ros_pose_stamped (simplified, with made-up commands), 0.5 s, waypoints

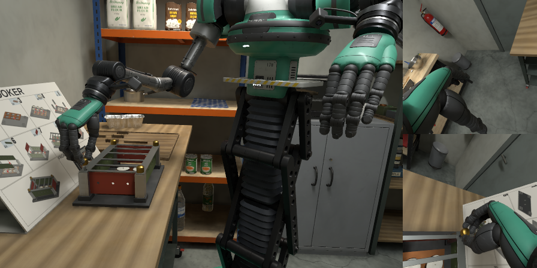R 570 -156 977, 1 0 -100, 98 22 1, 9, tips 15 33 124, 25 58 126, 6 55 125, -10 43 56, -22 42 51. L 393 337 1114, 0 1 -100, -100 1 0, 96, tips 15 12 123, 21 -106 124, 4 -106 125, -13 -107 122, -28 -104 102. Base. Camera 852 445 1191, -74 -63 -24, -66 75 3
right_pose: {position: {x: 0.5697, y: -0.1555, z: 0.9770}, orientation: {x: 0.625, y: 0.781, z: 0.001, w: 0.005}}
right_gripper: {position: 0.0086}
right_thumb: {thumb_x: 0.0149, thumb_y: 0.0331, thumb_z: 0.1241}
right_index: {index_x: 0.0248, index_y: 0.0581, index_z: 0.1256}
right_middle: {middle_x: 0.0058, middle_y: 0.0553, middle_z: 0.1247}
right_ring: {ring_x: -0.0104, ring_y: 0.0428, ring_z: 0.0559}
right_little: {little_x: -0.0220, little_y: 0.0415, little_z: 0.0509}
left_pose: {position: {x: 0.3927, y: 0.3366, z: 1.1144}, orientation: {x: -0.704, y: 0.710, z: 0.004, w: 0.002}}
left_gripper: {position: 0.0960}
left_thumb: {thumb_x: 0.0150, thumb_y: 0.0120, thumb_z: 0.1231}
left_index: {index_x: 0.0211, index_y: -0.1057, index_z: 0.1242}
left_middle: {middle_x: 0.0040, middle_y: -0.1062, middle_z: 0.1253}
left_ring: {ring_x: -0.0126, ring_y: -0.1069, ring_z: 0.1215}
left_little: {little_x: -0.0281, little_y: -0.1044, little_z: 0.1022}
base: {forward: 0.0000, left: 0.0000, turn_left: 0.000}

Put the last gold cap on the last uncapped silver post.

right_pose: {position: {x: 0.5676, y: -0.1580, z: 0.9715}, orientation: {x: 0.625, y: 0.781, z: 0.002, w: 0.005}}
right_gripper: {position: 0.0000}
right_thumb: {thumb_x: 0.0169, thumb_y: 0.0441, thumb_z: 0.1211}
right_index: {index_x: 0.0218, index_y: 0.0481, index_z: 0.1216}
right_middle: {middle_x: 0.0058, middle_y: 0.0528, middle_z: 0.1232}
right_ring: {ring_x: -0.0098, ring_y: 0.0425, ring_z: 0.0558}
right_little: {little_x: -0.0215, little_y: 0.0413, little_z: 0.0511}
left_pose: {position: {x: 0.3928, y: 0.3364, z: 1.1146}, orientation: {x: -0.704, y: 0.710, z: 0.003, w: 0.002}}
base: {forward: 0.0002, left: 0.0000, turn_left: 0.000}
